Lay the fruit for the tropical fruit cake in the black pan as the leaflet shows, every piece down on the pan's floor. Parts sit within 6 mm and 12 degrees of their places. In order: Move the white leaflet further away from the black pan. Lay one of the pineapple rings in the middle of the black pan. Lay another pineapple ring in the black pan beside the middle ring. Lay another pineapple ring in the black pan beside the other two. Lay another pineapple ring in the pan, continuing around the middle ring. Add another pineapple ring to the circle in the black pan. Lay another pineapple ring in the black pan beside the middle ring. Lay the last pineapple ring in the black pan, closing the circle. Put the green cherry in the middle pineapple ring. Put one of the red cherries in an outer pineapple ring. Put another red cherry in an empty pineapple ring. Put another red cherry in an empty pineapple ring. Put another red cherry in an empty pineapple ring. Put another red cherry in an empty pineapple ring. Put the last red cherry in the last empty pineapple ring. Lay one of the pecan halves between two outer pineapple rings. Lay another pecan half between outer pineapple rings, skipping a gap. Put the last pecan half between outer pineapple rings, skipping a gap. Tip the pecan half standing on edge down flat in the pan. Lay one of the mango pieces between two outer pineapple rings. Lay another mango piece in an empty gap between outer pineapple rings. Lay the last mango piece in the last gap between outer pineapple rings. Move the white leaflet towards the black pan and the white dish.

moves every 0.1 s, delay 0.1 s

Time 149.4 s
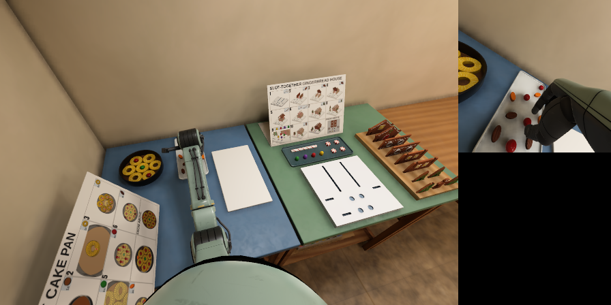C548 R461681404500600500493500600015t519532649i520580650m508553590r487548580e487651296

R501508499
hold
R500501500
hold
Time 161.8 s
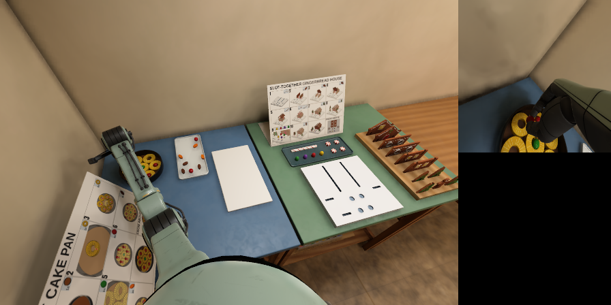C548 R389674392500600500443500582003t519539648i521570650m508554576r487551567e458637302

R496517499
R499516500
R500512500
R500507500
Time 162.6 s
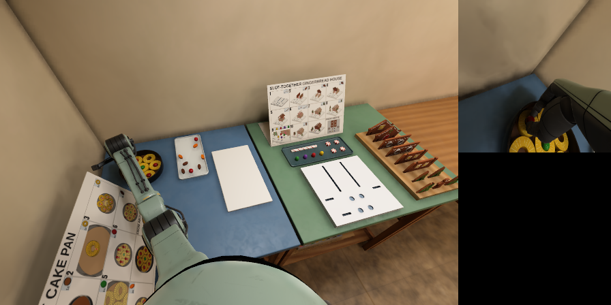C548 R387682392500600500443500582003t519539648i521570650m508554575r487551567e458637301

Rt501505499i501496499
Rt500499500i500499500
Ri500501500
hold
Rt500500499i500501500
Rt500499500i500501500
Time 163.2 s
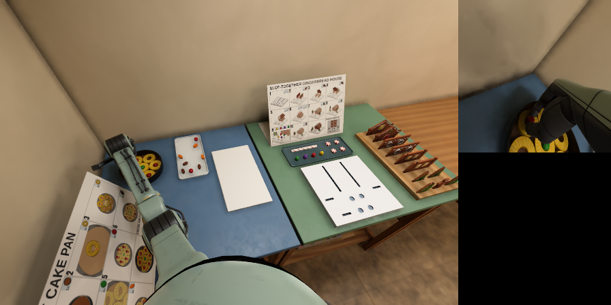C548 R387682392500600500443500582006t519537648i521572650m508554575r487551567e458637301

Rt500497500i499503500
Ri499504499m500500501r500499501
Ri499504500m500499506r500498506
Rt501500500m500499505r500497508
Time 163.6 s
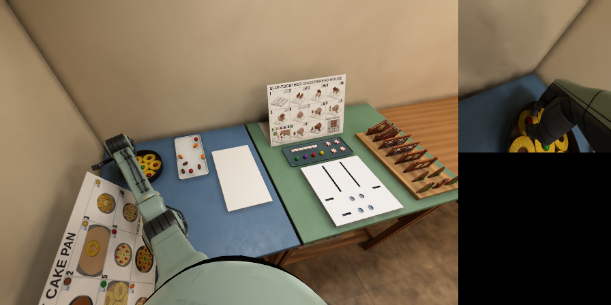C548 R387682392500600500443500582009t519536648i521573650m508554575r487551567e458637301

R500496500m500499508r500498508
R501490500m500500505r500499506
R504484502500500499500m499501505r500500504
R510480507501500498500m499500503
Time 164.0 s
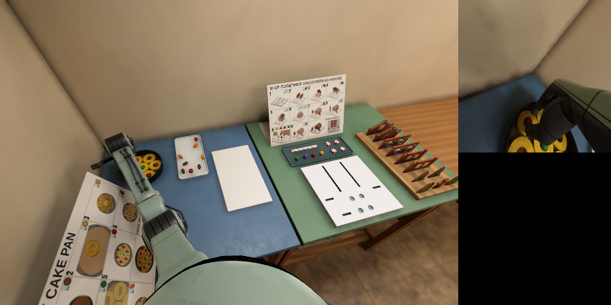C548 R387680392500600500443500582010t520535648i521577650m508552584r487548577e458637301

R519482514502500497500m500500503
R530490521503500496500m500500503
R537495526503500496500
R542498528503500495500
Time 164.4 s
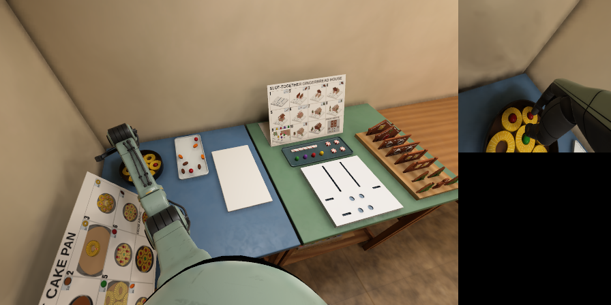C548 R396674398504600503443500582010t520535648i521577650m508553588r487548579e460636304

R543498530503500495500m500500501
R543499530503500495500
R543499530504500495500
R543499530504500495500
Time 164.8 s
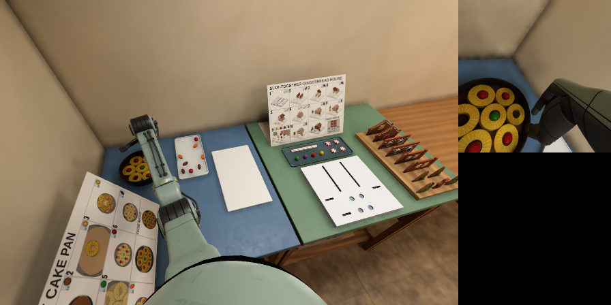C548 R415673411512599508443500582010t520535648i521577650m508553589r487548579e467634310

R543498530504500494500
R543499530504500494500
R543499530504500495500
R543499530504500495500
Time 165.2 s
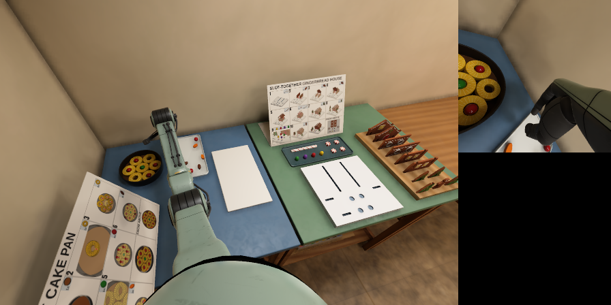C548 R435672425520597513443500582010t520535648i521577650m508553590r487548579e474631316

R541500528504500495500
R537502525504500495500
R529505520503500496500
R519508513502500497500
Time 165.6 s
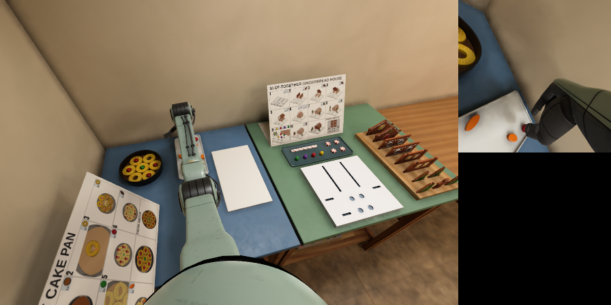C548 R453673437527595518443500582010t520535648i521577650m508553590r487548579e480626322

R511508507
R504504503
R501500500501500500500
hold
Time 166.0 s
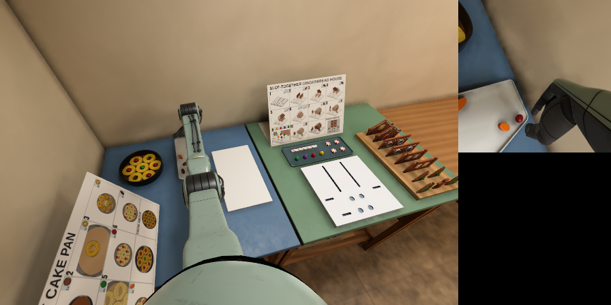C548 R459675441529594519443501582010t520535648i521577650m508553590r487548579e482623324

R500500500
hold
hold
hold
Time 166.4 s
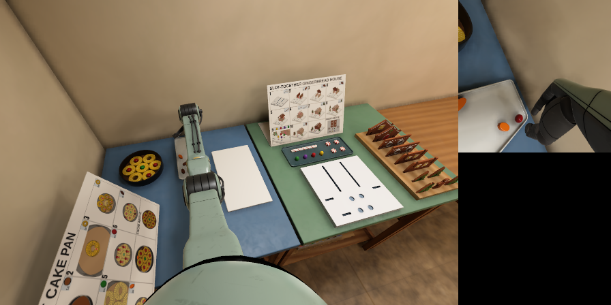C548 R459675441529593520443500582010t520535648i521577650m508553590r487548579e483624324

R497507500t500497501i500504500
R495515500
R496517500
R498516500t500499500
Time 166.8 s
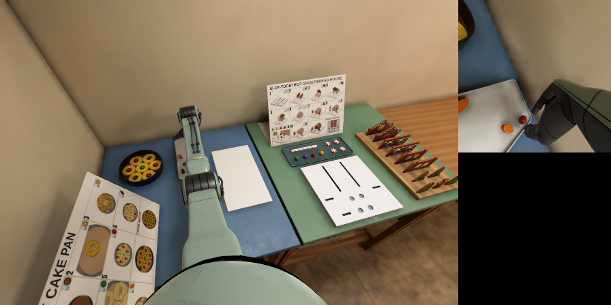C548 R458679442529593520443500582015t520533649i521580650m508553590r487548579e482623324

R500512500
R500508499
hold
R500502500
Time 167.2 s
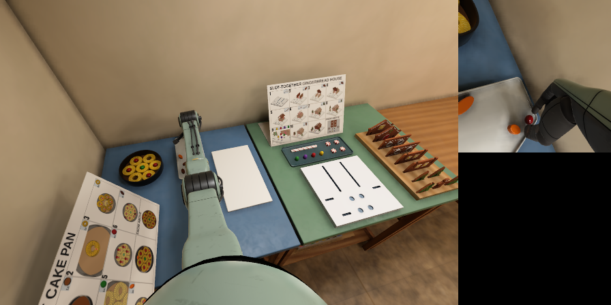C548 R458684442529593520443500582015t520532649i521581650m508553590r487548579e482623324

hold
R500500500
Rt500503500i500498500
Rt500506500i500494500
hold
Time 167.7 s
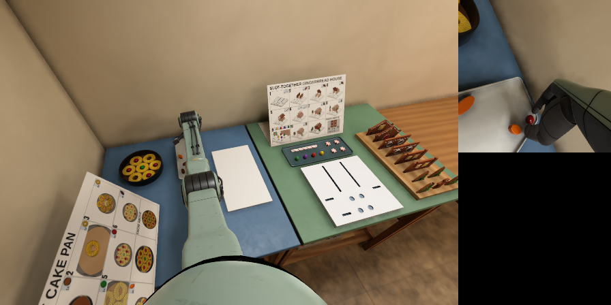C548 R458684442529593520443500582015t520533649i521580650m508553590r487548579e482623324

Rt500505500i501494500
Rt500505500i501494500
Rt500505500i501494500
Rt500502499i500497499
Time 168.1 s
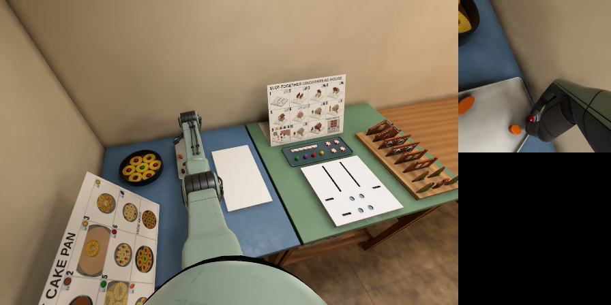C548 R458684442529593520443500582005t520539649i521573651m508553590r487548579e482623324

Rt500506498i500494498m500500498r500500499
Rt500510496i501491496m500499496r500500496
Rt501510497i502490497
R500499500t501511497i502489497m500500496r500500496
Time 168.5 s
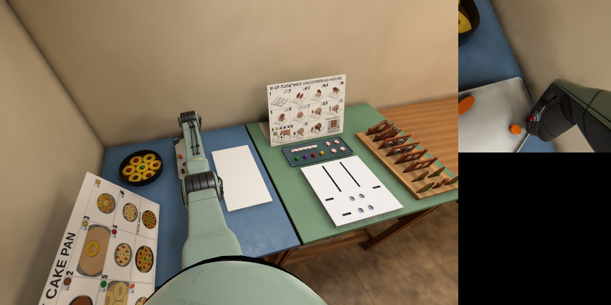C548 R458684442529593520443500582003t519540649i521572650m508553588r487548578e482623324

R500494500m500500496r500500497
R500488499m500500496r500500497
R497483498m500500496r500501497
R493481496
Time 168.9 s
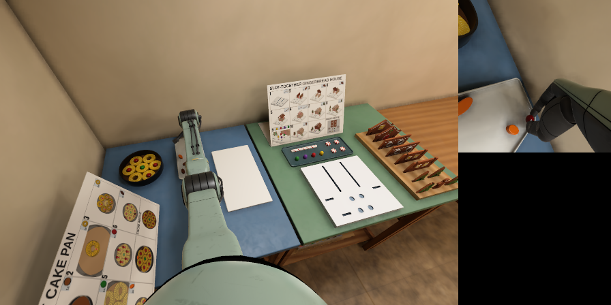C548 R458682441529593520443500582002t519540648i522571650m508552583r487548573e482624324

R484483490m500500496r500501497
R474489483
R467492478m500501497r500501497
R462494476
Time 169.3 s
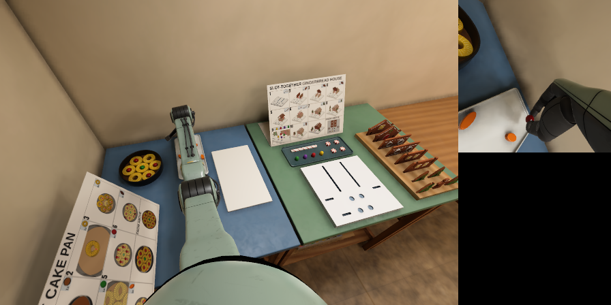C548 R451675437529593520443500582002t519540648i522571650m508552578r487550569e478627321

R460495475
R460495474m500501499r499502499
R460495474
R459496474
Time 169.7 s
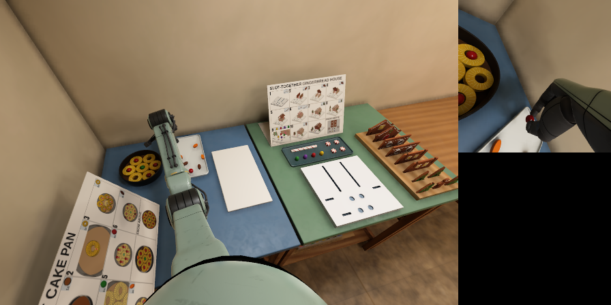C548 R436673428529593521443500582003t519541648i522571650m508554577r487550568e471632314

R459496474
R461496474
R465499477
R470502481
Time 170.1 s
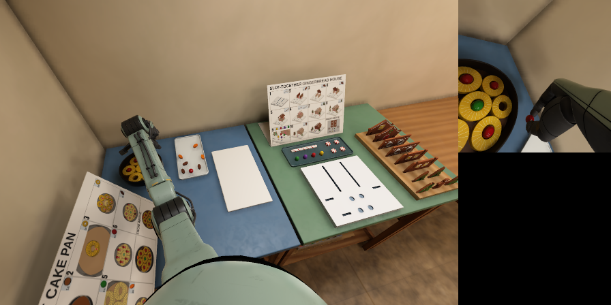C548 R415670415529593521443500582003t519541648i522571650m508554576r486552567e462633308

R479507486
R488510492t502510498
R496507497
R499502499
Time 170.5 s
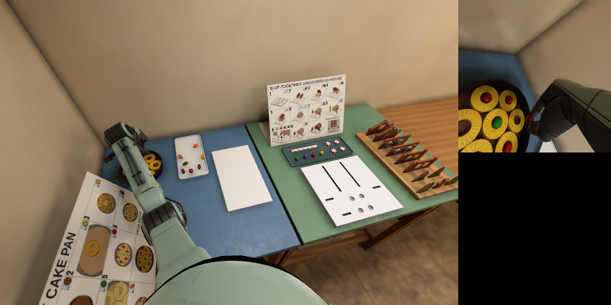C548 R406672409530593520443500582003t519541648i522571650m508554576r486552567e458634305

hold
hold
hold
R500507502
R500514504
